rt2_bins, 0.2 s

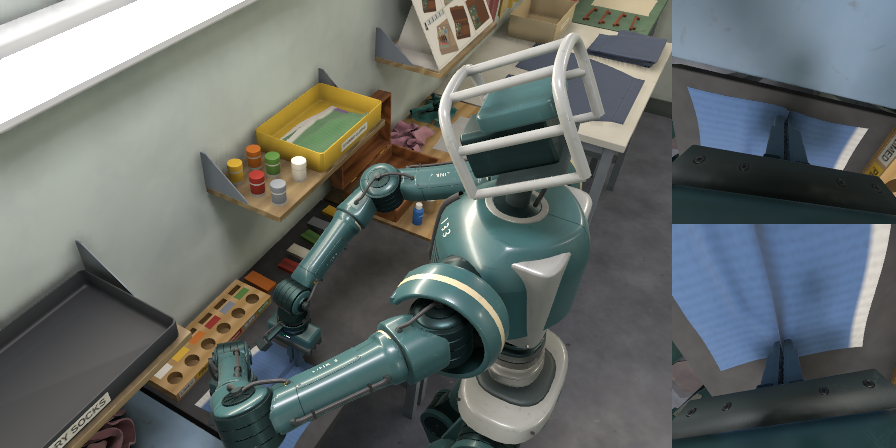R 398 133 817, 1 -1 -100, 100 0 1, 3. L 404 321 816, 0 0 -100, 100 -1 0, 3. Base. Camera -131 836 1958, 39 -65 -65, -85 -52 0

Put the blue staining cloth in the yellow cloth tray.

0 128 128 128 128 128 128 255 128 128 128 128 128 128 240 128 128 128
